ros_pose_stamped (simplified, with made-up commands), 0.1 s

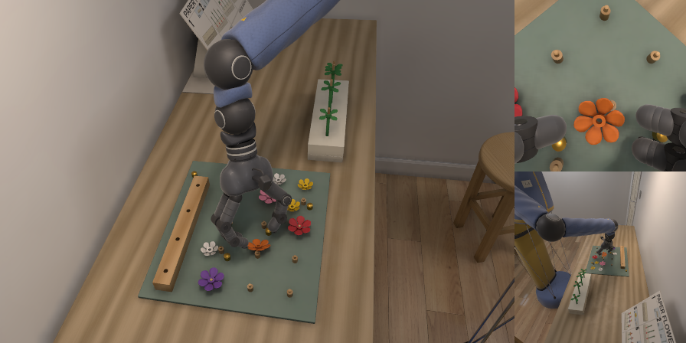R 690 64 50, -25 32 -91, 62 78 11, 56, tips 0 -40 166, 15 39 167, -15 39 167. Base. Camera 427 575 817, 31 -63 -71, -92 -38 -6
pose: {position: {x: 0.6901, y: 0.0637, z: 0.0504}, orientation: {x: -0.314, y: -0.926, z: -0.116, w: 0.174}}
gripper: {position: 0.0564}
thumb: {thumb_x: 0.0000, thumb_y: -0.0400, thumb_z: 0.1657}
index: {index_x: 0.0152, index_y: 0.0390, index_z: 0.1666}
middle: {middle_x: -0.0152, middle_y: 0.0387, middle_z: 0.1668}
base: {forward: 0.0000, left: 0.0000, turn_left: 0.000}

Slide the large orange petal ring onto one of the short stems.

pose: {position: {x: 0.6899, y: 0.0633, z: 0.0493}, orientation: {x: -0.357, y: -0.908, z: -0.129, w: 0.176}}
gripper: {position: 0.0567}
thumb: {thumb_x: 0.0000, thumb_y: -0.0400, thumb_z: 0.1658}
index: {index_x: 0.0152, index_y: 0.0393, index_z: 0.1667}
middle: {middle_x: -0.0152, middle_y: 0.0391, middle_z: 0.1662}
